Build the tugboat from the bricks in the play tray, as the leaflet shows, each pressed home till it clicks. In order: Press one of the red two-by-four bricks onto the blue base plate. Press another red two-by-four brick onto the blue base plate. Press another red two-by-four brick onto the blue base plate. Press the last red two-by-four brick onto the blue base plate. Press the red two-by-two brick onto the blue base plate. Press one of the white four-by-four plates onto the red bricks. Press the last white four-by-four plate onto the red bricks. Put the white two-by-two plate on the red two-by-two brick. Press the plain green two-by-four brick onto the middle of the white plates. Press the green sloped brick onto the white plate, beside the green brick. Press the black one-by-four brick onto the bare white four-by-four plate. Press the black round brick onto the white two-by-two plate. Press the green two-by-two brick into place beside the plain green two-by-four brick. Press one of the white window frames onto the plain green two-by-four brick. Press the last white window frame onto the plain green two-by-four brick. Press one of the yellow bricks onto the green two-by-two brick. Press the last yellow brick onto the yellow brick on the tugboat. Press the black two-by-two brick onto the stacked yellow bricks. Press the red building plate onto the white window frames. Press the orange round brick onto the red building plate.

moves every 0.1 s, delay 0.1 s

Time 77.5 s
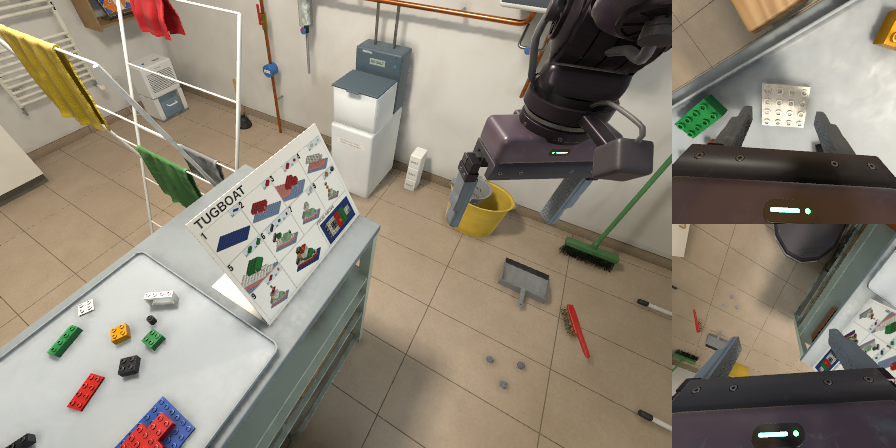C548 R552573316501600500400501497110e601495257 L343668240500600500458500591078e375535213

L501510499500500500500
L501505499
L502502499
hold
hold
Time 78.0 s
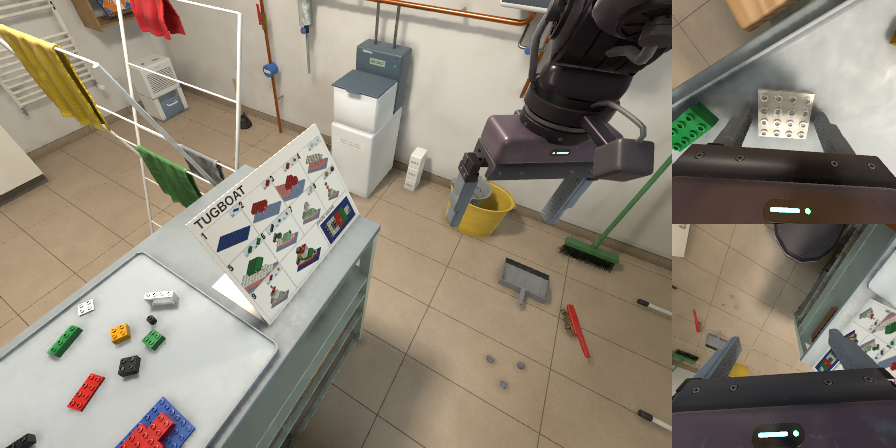C548 R552573316501600500400501497110e601495257 L343674240500600500458500591078e373539216

L500499499500500500460
L500499499500500500460
L501499499500500500460
hold
hold
L501499499500500500460
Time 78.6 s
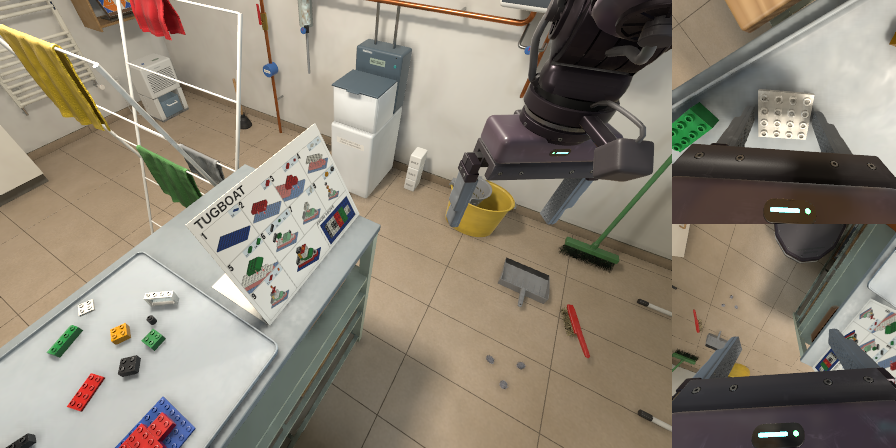C548 R552573316501600500400501497110e601495257 L343674240500600500458500591065e373539216

L501499499500500500490
L501499499500500500490
L501499499501500500490
hold
L501498499
L501494500
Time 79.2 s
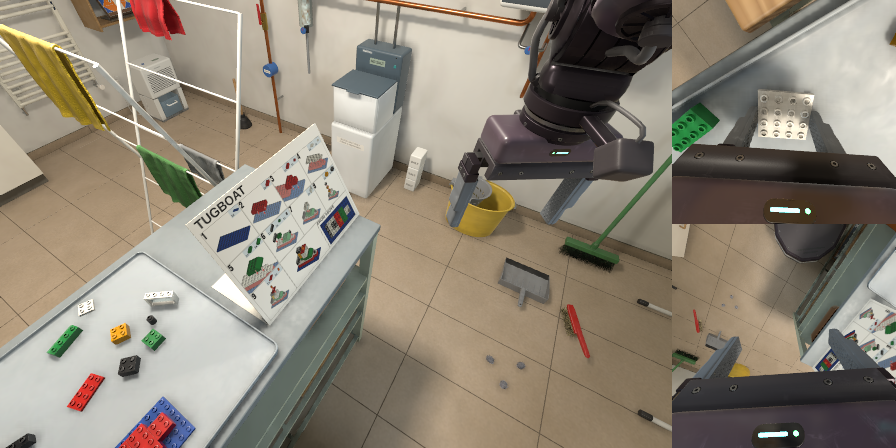C548 R552573316501600500400501497110e601495257 L343674240500600500458500591063e373539215

L502488500
L509480502499498500500
L517474505500496500500
L530477510500494500500
L541484514500492500500e507492487
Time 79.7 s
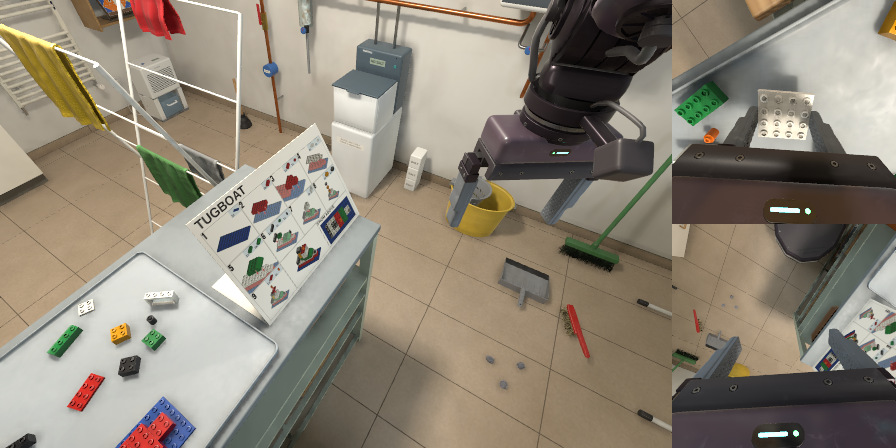C548 R553573316501600500400501497110e601495257 L348664242500600500453500589063e376533211

L546492516500491500500
L547497517500490500500
L548500517500490500500
L548500517500490500500
L548499517500490500500
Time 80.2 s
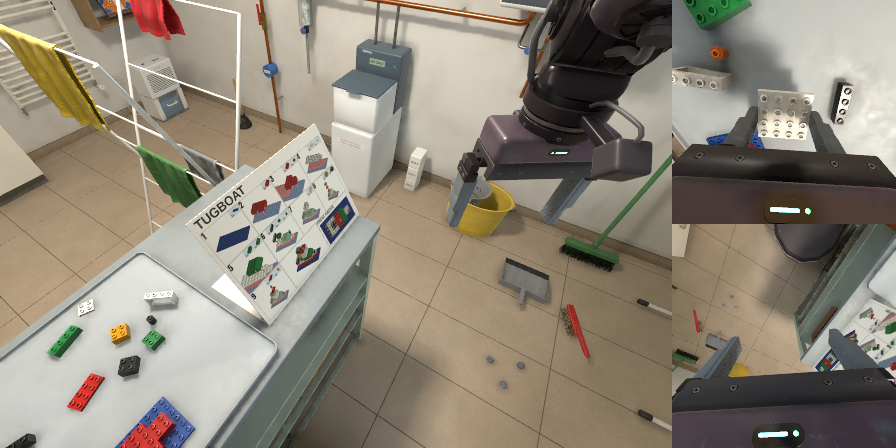C548 R552573316501600500400501497110e601495257 L374662252500600500438500578063e378531207

L548499516500490499500e494515506
L548499517501490499500e493519511
L547499516500490500500
L545500515500491500500
L541500515500492500500
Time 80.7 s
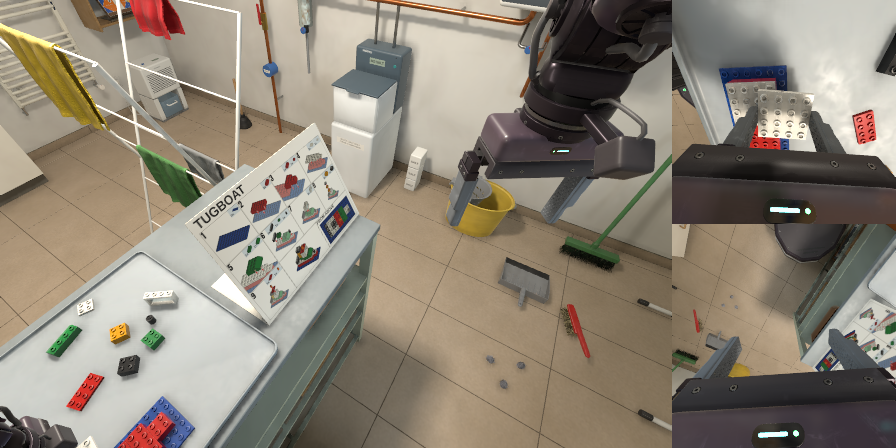C548 R552572316501600500400501497110e601494257 L400661262500600500424500565063e374538213

L534501512500493500500
L526503508500494500500
L517505505
L509505502500499500500
L503503499
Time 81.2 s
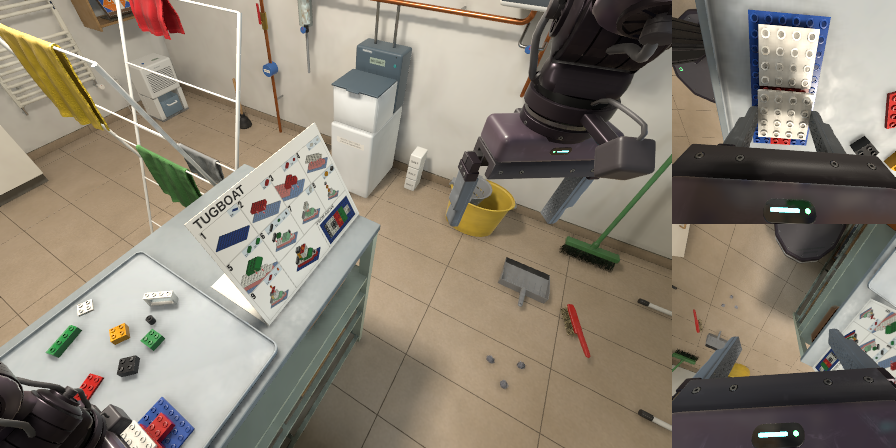C548 R552572316501600500400501497110e601494257 L414663267500600500418500557063e370548225

hold
hold
hold
L501503500
L501507500
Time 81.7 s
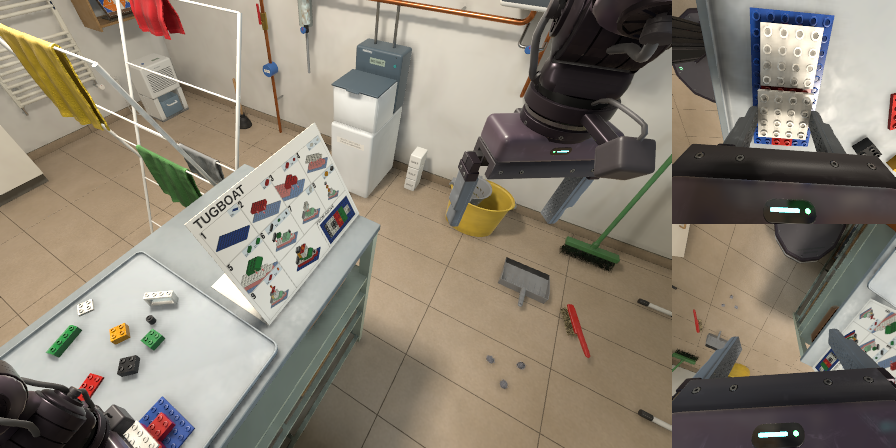C548 R552572316501600500400501497110e601494257 L414664267500600500418500557063e370549226

L501507499500499500500
L500505499
L497502499501500500500
L495501498
L499501496
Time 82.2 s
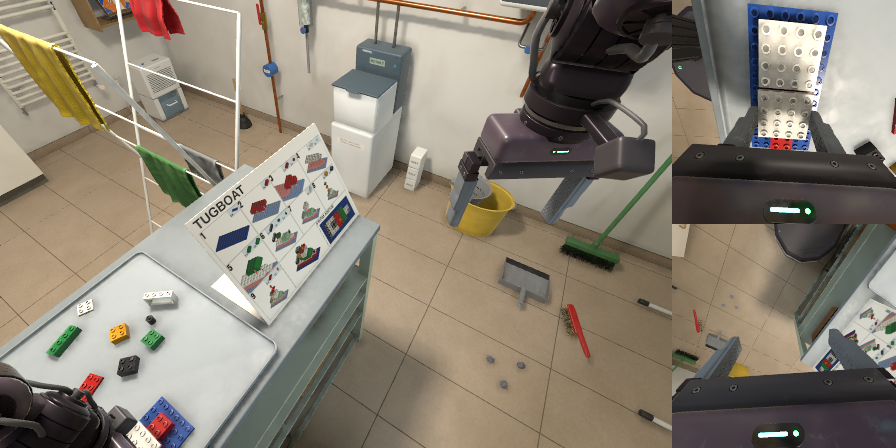C548 R552572316500600500400500497110e600494257 L414666267500600500417500556063e369550227

L504501495
L502502499
L499502502
L499504502
L500506500
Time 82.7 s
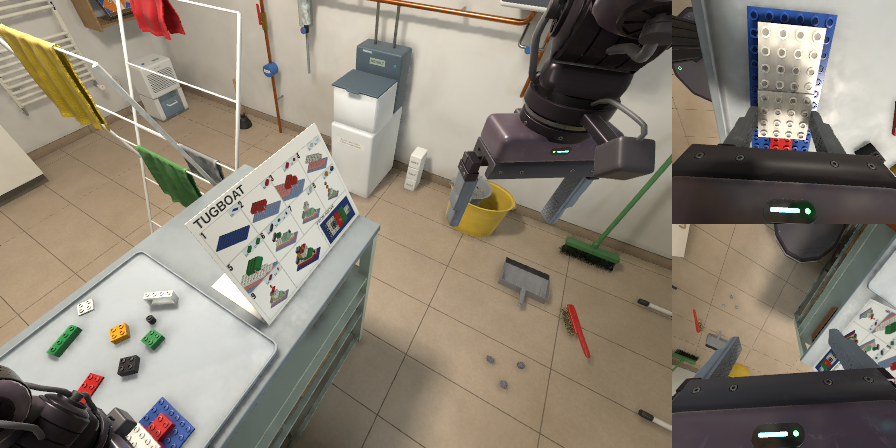C548 R552572316500600500400500497110e600494257 L414667267500600500417500556063e370550227

L500504500
L501501500
L501500500
hold
hold
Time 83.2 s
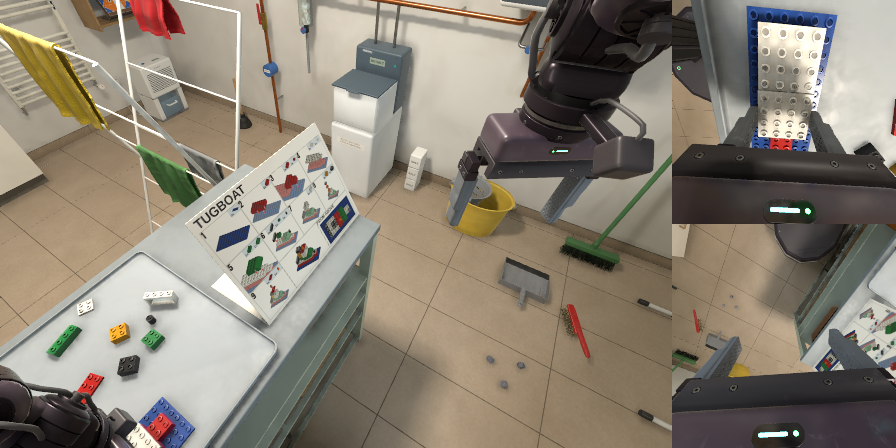C548 R552572316501600500400501497110e601494257 L414666266500600500417500556063e370550227

hold
L501500500500500500513
hold
hold
hold
hold
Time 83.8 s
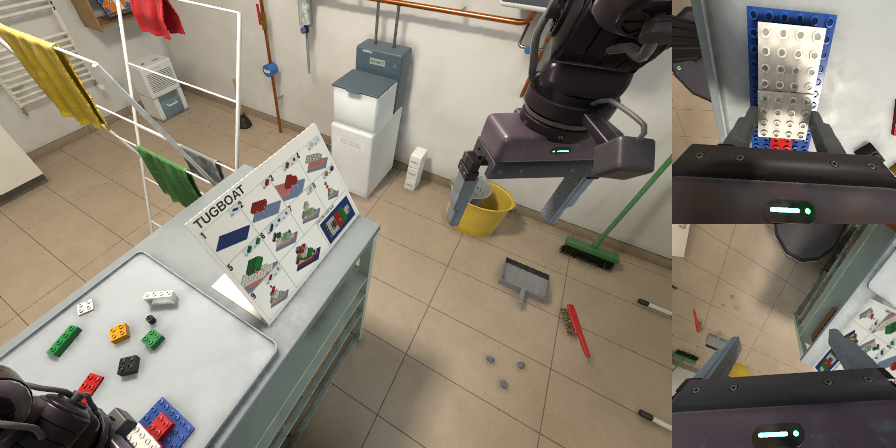C548 R552572316501600500400501497110e601494257 L414667267500600500417500556070e370550227

hold
hold
hold
L500498499
L500495499
L501493499
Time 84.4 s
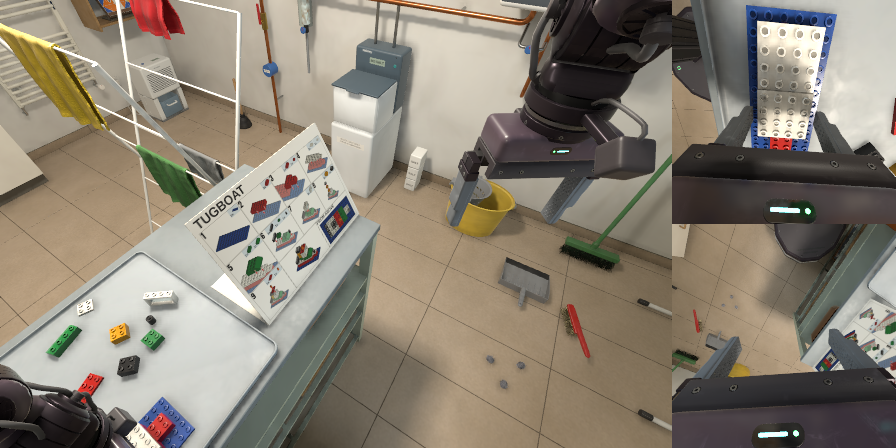C548 R552572316501600500400501497110e601494257 L414666266500600500417500556076e370550227

L501493498
L501493498
hold
L501498499
hold
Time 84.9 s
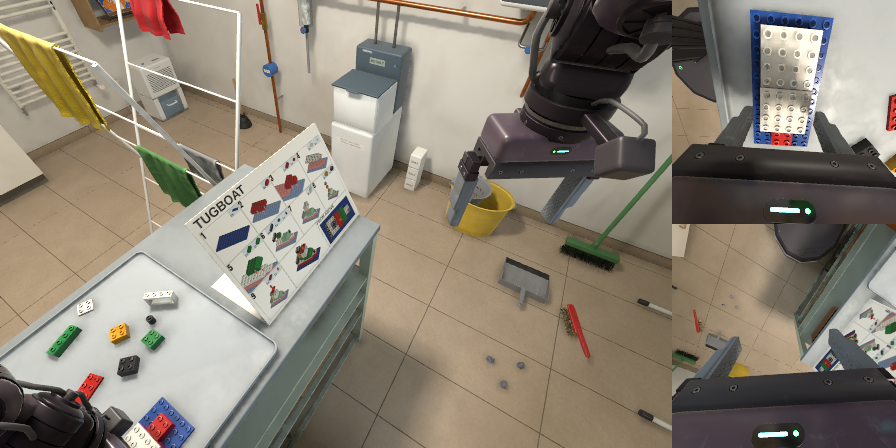C548 R552572316501600500400501497110e601494257 L414663266500600500417500556076e370548225

hold
L500500499500500500461
hold
hold
L501499499
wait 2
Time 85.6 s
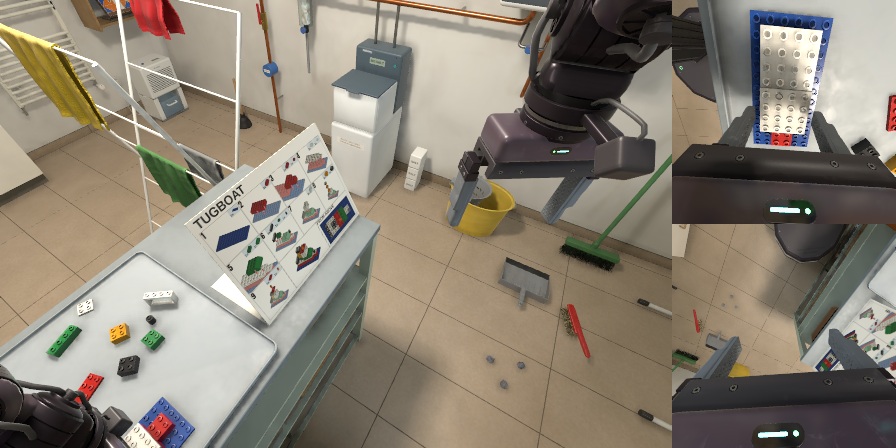C548 R552572316501600500400501497110e601494257 L414663266500600500417500556063e370548225

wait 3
L501499499
hold
L501502499
L500506499
L500510499
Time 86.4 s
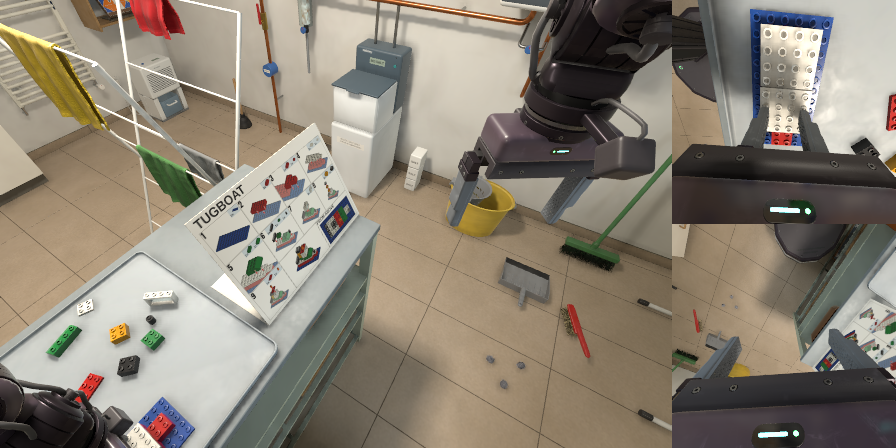C548 R552572316501600500400501497110e601494257 L414664266500600500417500556037e370549225

L500513499
L500514499499500499500
L500514499498500497500
L500513499498500499500
L500512499498500502500
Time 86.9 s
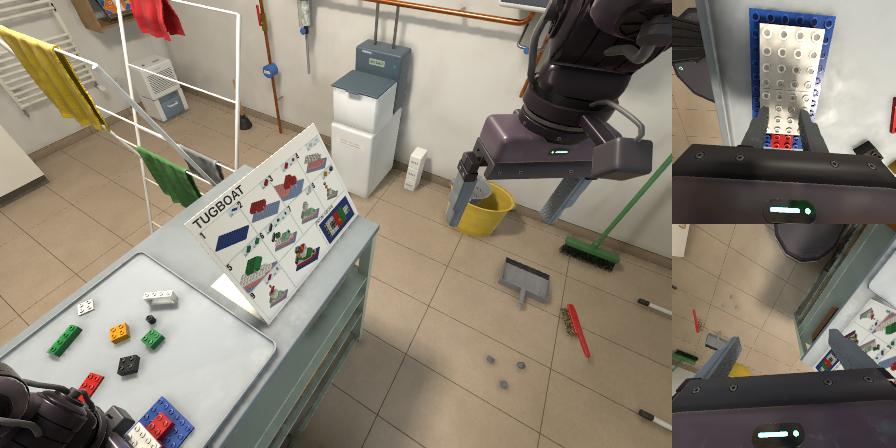C548 R552573317500600500400500497110e600495258 L413665267501600500417501556037e369550227

L500512499500500502500
L500512499503500501500
L500512499503500499500
L500513499502499498500
L500513499500499499500
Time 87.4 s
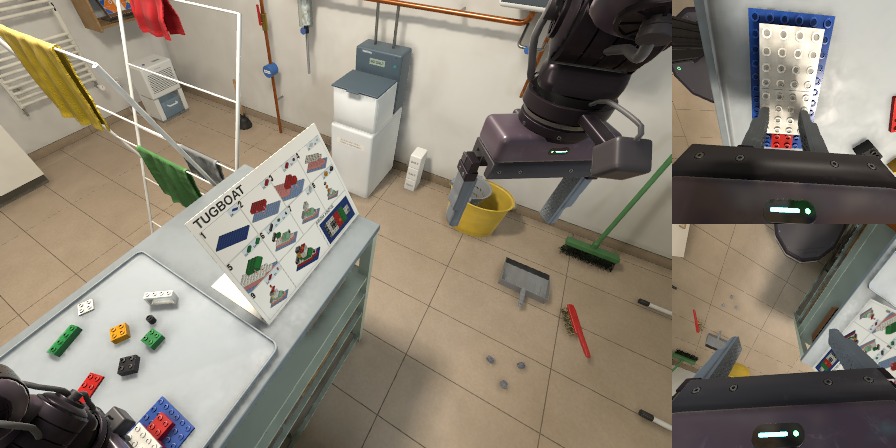C548 R552572317500600500400500497110e600495258 L414665267500600501417500556036e369549227

L500513499499499500500
L500513499499499500500
L500512499500499500500
L500503499
L500495499
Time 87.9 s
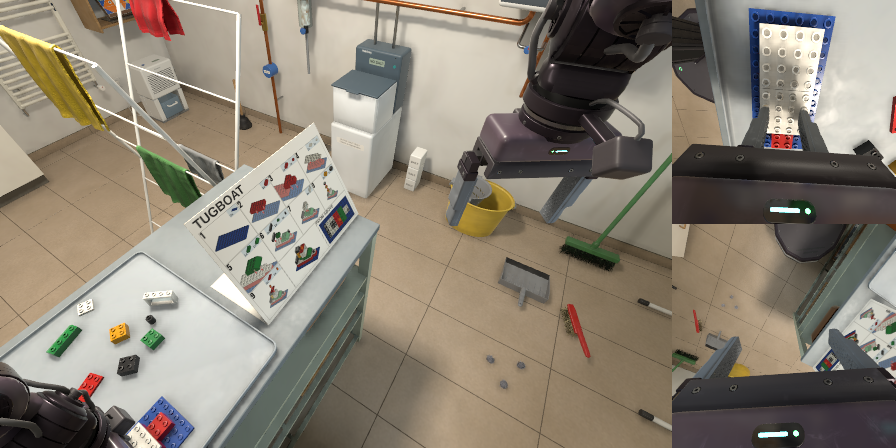C548 R552572317500600500400500497110e600494258 L413665267500600500417500556036e369550227

L500493499
hold
hold
hold
L499496502500501500500
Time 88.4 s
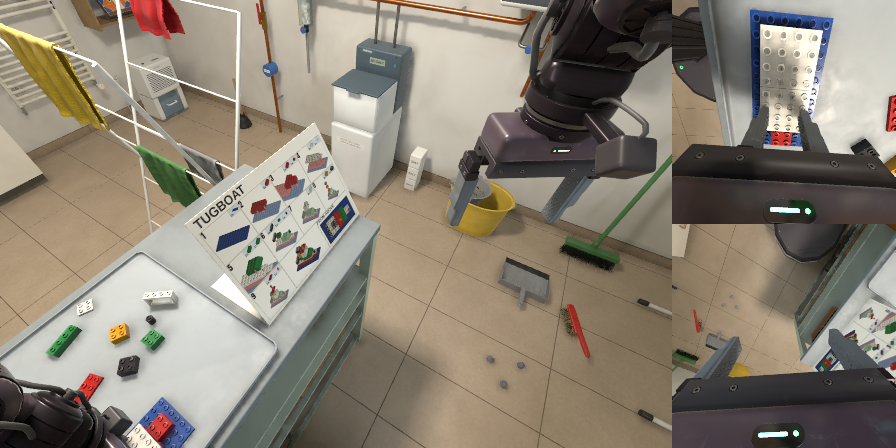C548 R552572316501600500400501497110e601494257 L414663266500600500417500556037e370548225

L494494507500502500500
L485495518500503500500
L476498528501505500500
L469499535501506500500
L465499539500507501500
